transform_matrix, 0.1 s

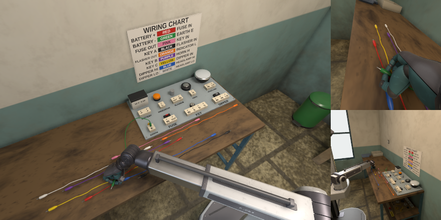R 495 606 -7, -31 11 -94, 54 84 -8, 0, tips 19 37 103, 20 58 102, 7 33 81, -8 30 74, -17 31 65. Base. Camera 158 450 841, 61 -23 -76, -39 -92 -3
matrix: -0.785 0.536 -0.311 0.495 0.531 0.840 0.107 0.606 0.319 -0.081 -0.944 -0.007; gripper: 0.000; thumb: 0.019 0.037 0.103; index: 0.020 0.058 0.102; middle: 0.007 0.033 0.081; ring: -0.008 0.030 0.074; little: -0.017 0.031 0.065
base: 0.000 0.000 0.000

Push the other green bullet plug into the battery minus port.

matrix: -0.785 0.535 -0.313 0.494 0.532 0.840 0.104 0.607 0.319 -0.085 -0.944 -0.011; thumb: 0.018 0.039 0.102; index: 0.020 0.054 0.101; middle: 0.007 0.032 0.077; ring: -0.008 0.029 0.070; little: -0.016 0.030 0.061
